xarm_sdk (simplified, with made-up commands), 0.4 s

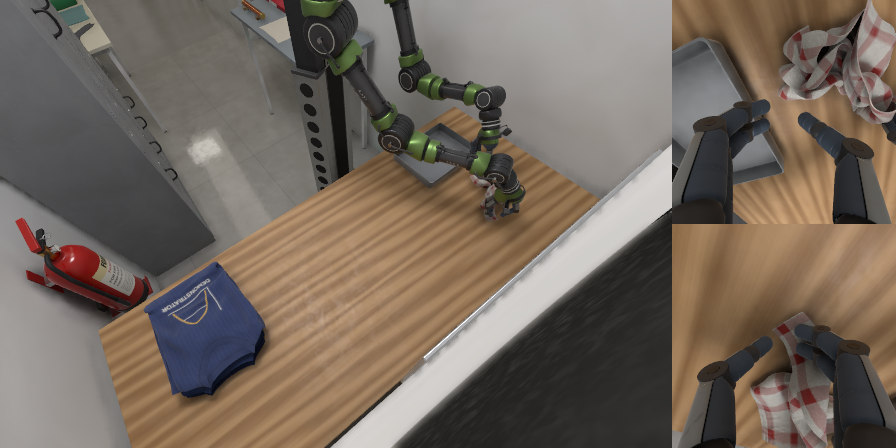R 711 -185 36, 0 0 -100, -98 -19 0, 24, tips 0 -21 145, 12 20 147, -12 20 147. L 578 -27 108, 0 0 -100, 64 -77 0, 30, tips 0 24 145, 12 -23 147, -12 -23 146. Base. Camera 566 -994 1049, -31 42 -85, 87 48 -8
right.set_servo_cartesian([710.8, -185.3, 36.1, 179.9, 0.0, -79.1])
right.set_gripper_position(165)
right.move_thumb(0.0, -21.4, 145.5)
right.move_index(11.5, 19.8, 146.9)
right.move_middle(-11.5, 20.4, 146.6)
left.set_servo_cartesian([577.8, -27.0, 107.9, -179.8, -0.1, 39.6])
left.set_gripper_position(205)
left.move_thumb(0.0, 24.4, 145.4)
left.move_index(11.5, -23.3, 146.6)
left.move_middle(-11.5, -23.0, 146.3)
base.move(0.0, 0.0, 0.0)

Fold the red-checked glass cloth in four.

right.set_servo_cartesian([709.6, -185.8, 20.6, 180.2, 0.0, -76.3])
right.set_gripper_position(166)
right.move_thumb(0.0, -21.7, 145.5)
right.move_index(11.5, 20.2, 147.0)
right.move_middle(-11.5, 20.1, 146.8)
left.set_servo_cartesian([577.8, -27.1, 107.7, -179.8, -0.1, 39.6])
left.move_index(11.5, -23.7, 146.5)
left.move_middle(-11.5, -23.1, 146.3)
base.move(0.0, 0.1, 0.0)
